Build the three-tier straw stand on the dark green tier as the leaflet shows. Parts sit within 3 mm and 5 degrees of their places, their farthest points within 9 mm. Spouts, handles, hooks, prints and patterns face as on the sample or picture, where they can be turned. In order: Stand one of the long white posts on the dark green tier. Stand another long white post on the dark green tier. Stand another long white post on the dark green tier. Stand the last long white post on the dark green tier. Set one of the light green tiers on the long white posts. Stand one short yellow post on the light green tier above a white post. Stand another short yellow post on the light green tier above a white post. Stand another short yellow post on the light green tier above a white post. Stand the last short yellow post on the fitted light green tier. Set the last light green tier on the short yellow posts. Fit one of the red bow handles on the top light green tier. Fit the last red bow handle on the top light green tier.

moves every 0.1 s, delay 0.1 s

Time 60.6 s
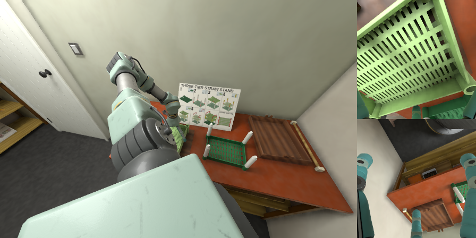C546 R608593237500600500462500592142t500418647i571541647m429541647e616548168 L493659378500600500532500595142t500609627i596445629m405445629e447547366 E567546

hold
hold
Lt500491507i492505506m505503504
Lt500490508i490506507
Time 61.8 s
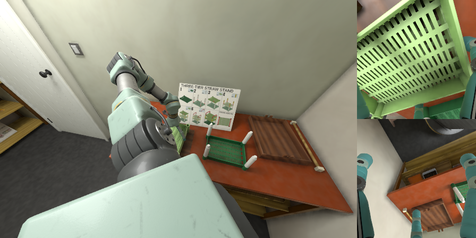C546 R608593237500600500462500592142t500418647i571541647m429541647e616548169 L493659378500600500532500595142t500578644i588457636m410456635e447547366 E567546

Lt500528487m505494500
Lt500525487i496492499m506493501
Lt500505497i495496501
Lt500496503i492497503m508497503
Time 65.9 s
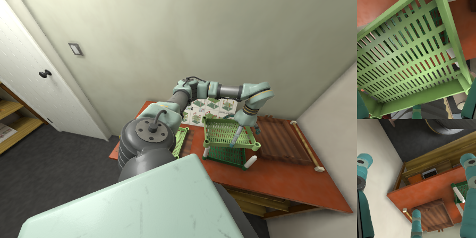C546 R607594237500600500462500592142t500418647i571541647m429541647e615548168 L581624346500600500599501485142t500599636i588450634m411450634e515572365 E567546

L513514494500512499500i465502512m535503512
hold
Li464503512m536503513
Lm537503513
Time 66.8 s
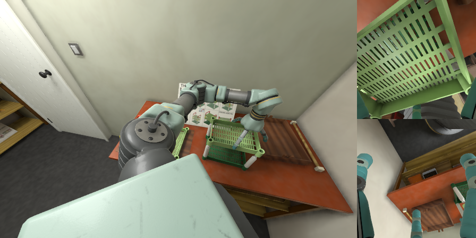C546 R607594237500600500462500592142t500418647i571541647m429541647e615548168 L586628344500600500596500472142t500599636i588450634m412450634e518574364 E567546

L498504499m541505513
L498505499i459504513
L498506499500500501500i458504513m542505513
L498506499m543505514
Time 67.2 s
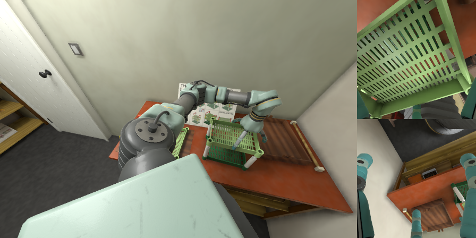C546 R607594237500600500462500592142t500418647i571541647m429541647e615548168 L586630344499600501596501472142t500599636i588450634m412450634e518575364 E567546

L498506498500500501500i457505514
L499506498m544505514
L499506498i456505514m545506514
L499507499i455505514
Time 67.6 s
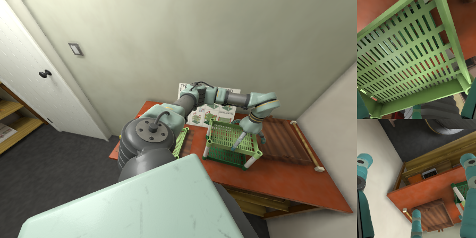C546 R607594237500600500462500592142t500418647i571541647m429541647e615548168 L586633344499600500596501471142t500599636i588450634m412450634e518576363 E567546

L499507499i455506514m546506514
L499507499i454506514
L499506499m547506514
L499506499i453506514
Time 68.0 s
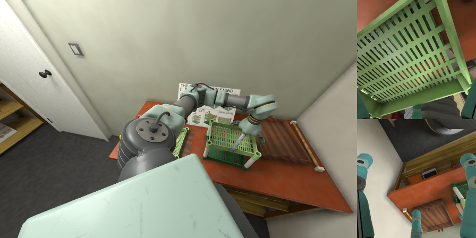C546 R607594237500600500462500592142t500418647i571541647m429541647e615548168 L586635344499600500596501471142t500599636i588450634m412450634e518577363 E567546

L499506499m548507514
L498506500i452506514
L498507500m549507514
L498506500i451507514
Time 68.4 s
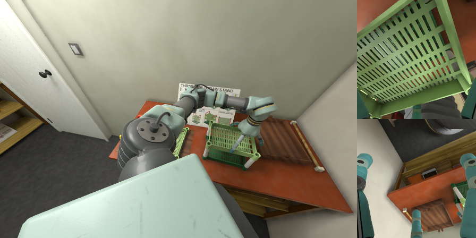C546 R607594237500600500462500592142t500418647i571541647m429541647e615548168 L586637344498600501596502472142t500599636i588450634m412450633e518578363 E567546

L498507500m550507514
L499499500
hold
Li450507514
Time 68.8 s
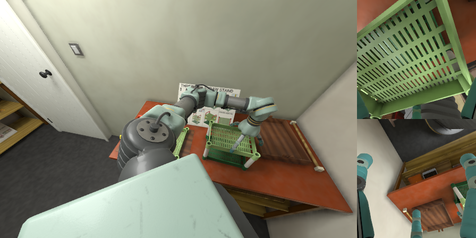C546 R608594237500600500462500592142t500418647i571541647m429541647e615548169 L586637344497600501596503472142t500599636i588450634m412450634e519578363 E567546

hold
L499499499m550506514
hold
Lt500502498i500500501m500500501
Lt500510491i508495494m492495494
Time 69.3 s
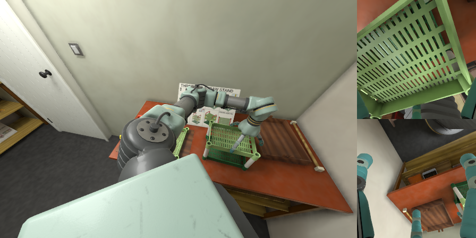C546 R607594237500600500462500592142t500418647i571541647m429541647e615548168 L586637344498600501596502472142t500599636i588450634m412449633e519578363 E567546

Li509494493m491494493
Li507495493
Li502498498m498499498
Li499500500m501501501
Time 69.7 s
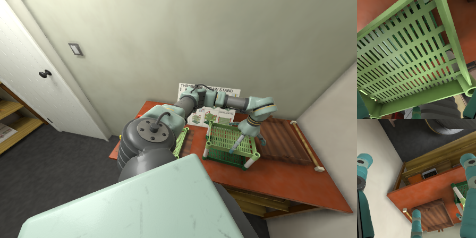C546 R607594237500600500462500592142t500418647i571541647m429541647e615548168 L585637344498600501596502472142t500608627i596445628m402444627e518578363 E567546

Lm502501502
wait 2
L499490499i503499498
L499482499
L499473499
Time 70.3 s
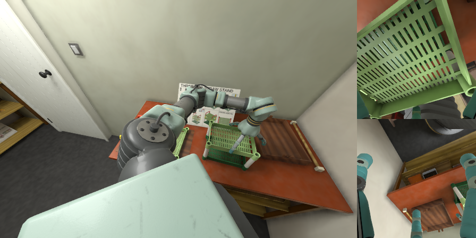C546 R607594237500600500462500592142t500418647i571541647m429541647e615548168 L585635344499600501596502471142t500608627i595445629m404445629e518577363 E567546

L499471499
L499477499
hold
hold
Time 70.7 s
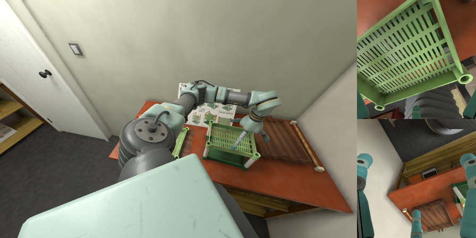C546 R607594237500600500462500592142t500418647i571541647m429541647e615548168 L585628344499600501596502472142t500608627i596445628m404445629e519573364 E567546

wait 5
L499499499
hold
hold
L499491500t500491508i491505506m508505506
L497482501t500487511i488507509m512507509
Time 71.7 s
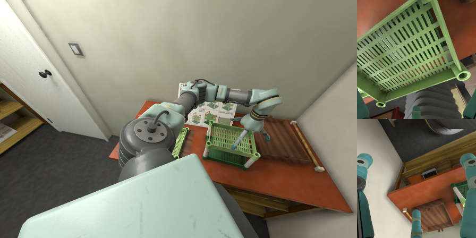C546 R607594237500600500462500592142t500418647i571541647m429541647e615548168 L585628344498600501596502472142t500606629i594446630m406446630e519573364 E567546

L486476506500499500500t500488510i489506508
L471475512500497500500t500488509i490505508m509505507
L454481519500491500500t500489508i489506508m509505507
L440488523500485500500t500488507i488507508m512507508
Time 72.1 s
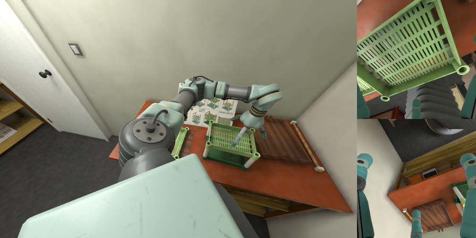C546 R607594237500600500462500592142t500418647i571541647m429541647e615548168 L579621347499600501597501474142t500590642i580454641m419453640e512569367 E567546

L431495526500480500500t500489504i488507506m512507507
L428499526500477500500t500491502i490506504m511507504
L426501523500476500500i492505502m509505502
L425502520500475500500i489507500m511507500
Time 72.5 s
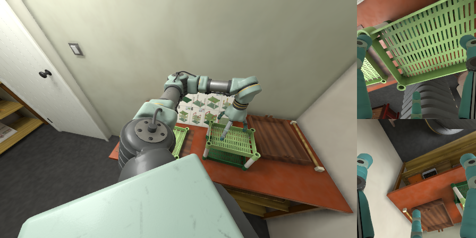C546 R607593237500600500462500592142t500418647i571541647m429541647e615548168 L559621355499600500600501496139t500578647i567461647m433462647e491567372 E567546

L424503517500476500500t500497500i490506500m510506500
L424503515501476500500t500494500i490505500m510506500
L423503513501476500500t500490500i490506500m511506500
L423503510500476500500t500490500i490506500m511506500
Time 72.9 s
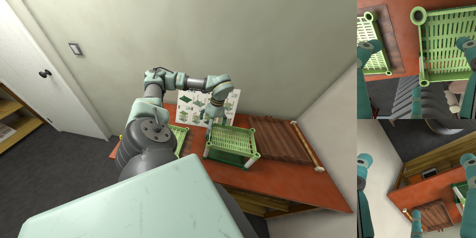C546 R608593237500600500462500592142t500418647i571541647m429541647e615548168 L539622360499600500598501519118t500573647i556468647m444468647e466560371 E567546

L422503507500475500500t500491500i490506500m510506500
L422503504500475500500t500492500i490506500m510506500
L422503501500475500500t500492500i490506500m511506500
L422503498500476500500t500491500i490506500m511506500
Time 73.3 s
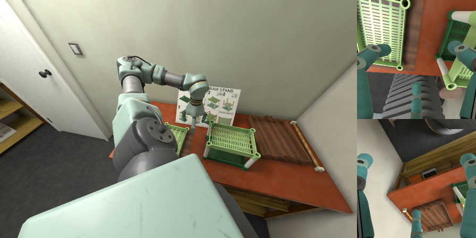C546 R608593237500600500462500592142t500418647i571541647m429541647e616548168 L512624363499600501589500546087t500559647i542476647m459476647e445544364 E567546

L423503495500476500500t500490500i490506500m511506500
L422503492500476500500t500490500i489506500m510506500
L423503489500475500500t500490500i489506500m511506500e453465455
L423503487500475499500t500489500i495503500m505503500e454471451
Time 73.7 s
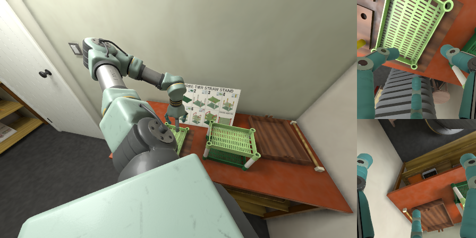C546 R608594237500600500462500592142t500418647i571541647m429541647e616548168 L492625362499600500576500565063t500548647i531482647m470483647e430529352 E567546

L424505484500475499500t500488500i495503500m505503500e457477450
L424508482500476499500t500487500m502501500e460481449
L426512479500476500500t500494500i498501500e464488451
L429518479500476500500t500491497i487507495m512507495
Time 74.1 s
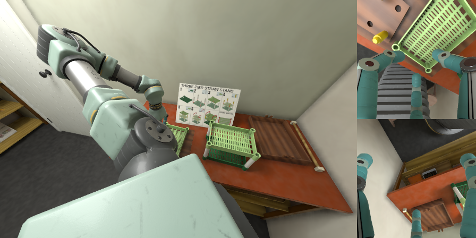C546 R608594237500600500462500592142t500418647i571541647m429541647e616548168 L469627358500600500557500582045t500533647i525486647m475486647e417523336 E567546

L440527480500476500500t500496500i499500500m501500500
L454535483500476500500t500492498i492505497m508505497
L471536488500481500500t500499501i505497502m495497502
L485532494500487500500
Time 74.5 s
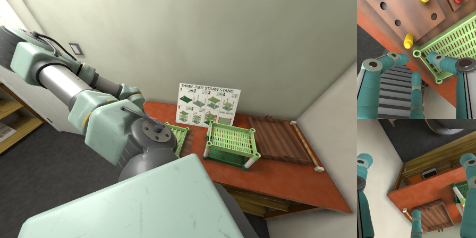C546 R608594237500600500462500592142t500418647i571541647m429541647e616548169 L450637353501600500532499595030t500526646i519489645m482489645e409526328 E567546

L494521497500493500500t500502501
hold
hold
hold
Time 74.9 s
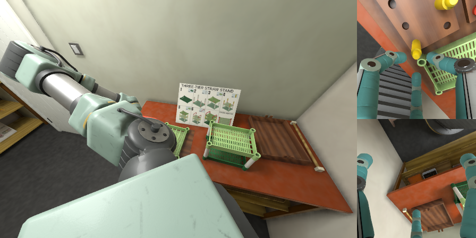C546 R608594237500600500462500592142t500418647i571541647m429541647e616548168 L449643352501600500526500597038t500527646i524486647m476486646e408531328 E567546

hold
hold
L500506499
L500514499
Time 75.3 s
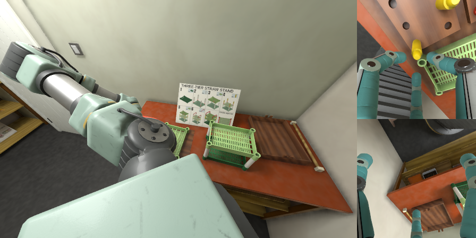C546 R608594237500600500462500592142t500418647i571541647m429541647e616548169 L449643352500600500526500597039t500528646i524486647m476486646e408531329 E567546

L500526499
L500533499500500501500
L500533499
L500528499
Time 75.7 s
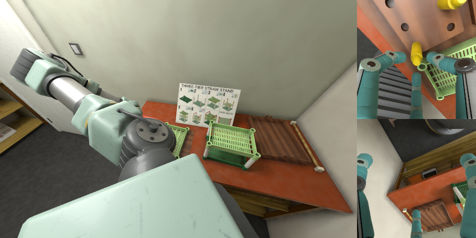C546 R608594237500600500462500592142t500418647i571541647m429541647e616548169 L449652352500600500526500597039t500528646i524486647m476486646e409538333 E567546

L499518499
hold
L499503499
hold
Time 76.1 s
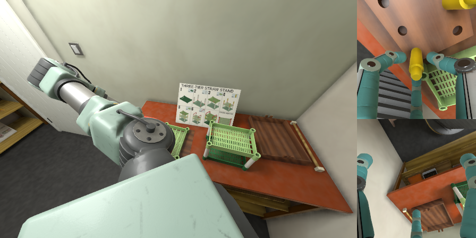C546 R608594237500600500462500592142t500418647i571541647m429541647e616548168 L449657352500600500526500597039t500528646i524486647m476486646e410542334 E567546

hold
hold
Lt500492500i493504500m507504500
Lt500488500i490506500m510506500
Lt500488500i490506500m510506500
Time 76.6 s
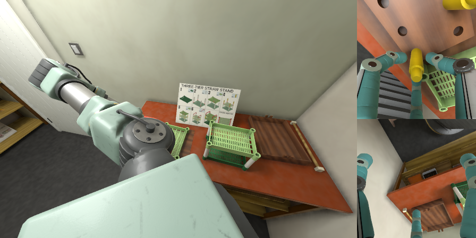C546 R608594237500600500462500592142t500418647i571541647m429541647e616548168 L449657352500600500526500597023t500519647i517490647m483490647e410542334 E567546

Lt500492497i489507495m511506495
Lt500482490i476514484m524514484
Lt500473481i466520470m534520471
L500494498t500472481i465519470m534519471
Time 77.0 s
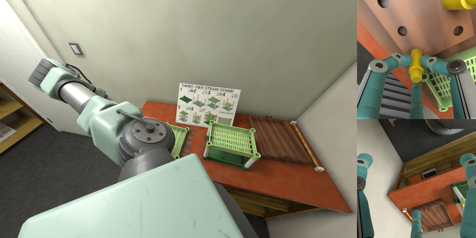C546 R608594237500600500462500592142t500418647i571541647m429541647e616548169 L449657352500600500526500597016t500515645i514492645m486492645e410542334 E567546

L500486499t500472481i464520469m535520469
L500474498
L499460499m536520469e496471485
L506449501
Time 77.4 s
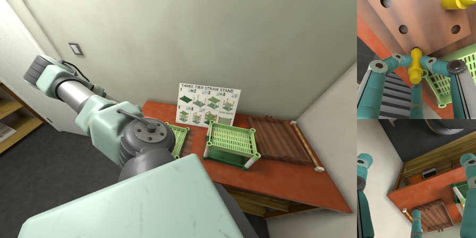C546 R608594237500600500462500592142t500418647i571541647m429541647e616548168 L449649352500600500526500597015t500515645i514492645m486492645e409537332 E567546

L518442504
L534444508
L548451512
L560461514
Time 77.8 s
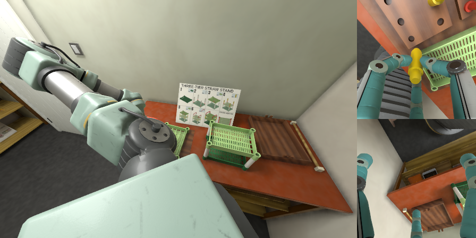C546 R608593237500600500462500592142t500418647i571541647m429541647e616548169 L457634355499600501526500597015t500515645i514492645m486492645e411527331 E567546

L566469515
L570474514
L572478513e536521547
L573480512e541526548
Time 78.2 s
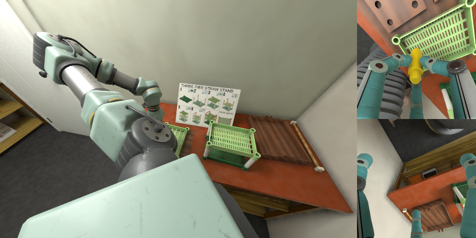C546 R608594237500600500462500592142t500418647i571541647m429541647e616548168 L480625360499600500526500597015t500515645i514492645m486492645e420529343 E567546

L574481511e543530547
L574481510
L574481508
L574481507
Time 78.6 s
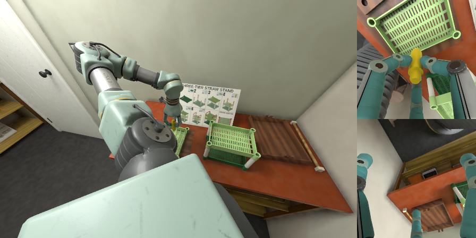C546 R608593237500600500462500592142t500418647i571541647m429541647e616548168 L500620363499600500526500597015t500515645i514492645m486492645e434538357 E567546

L574481506
L574481504
L575481503
L575480501
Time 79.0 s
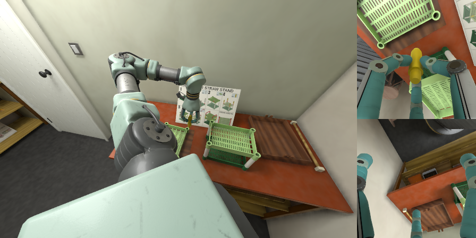C546 R608593237500600500462500592142t500418647i571541647m429541647e616548168 L522615365499600500526500597015t500515645i514492645m486492645e453550368 E567546

L575480500e579534519
L574480498e580526513
L574480497
L574480496
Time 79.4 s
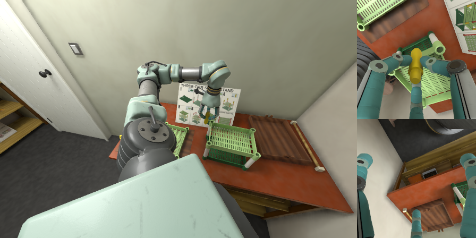C546 R608593237500600500462500592142t500418647i571541647m429541647e616548168 L545610366500600500526500597015t500515645i514492645m486492645e476560373 E567546

L575481495
L575481494
L574481493
L574481491
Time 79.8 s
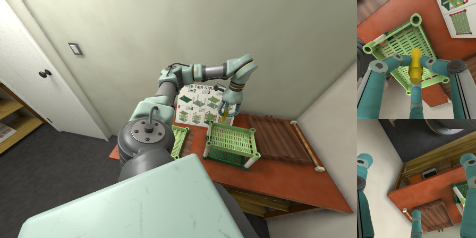C546 R608593237500600500462500592142t500418647i571541647m429541647e615548168 L571604364499600500526500597015t500515645i514492645m486492645e500560372 E567546

L574482490e575483479
L574485488
L574490487
L568501487
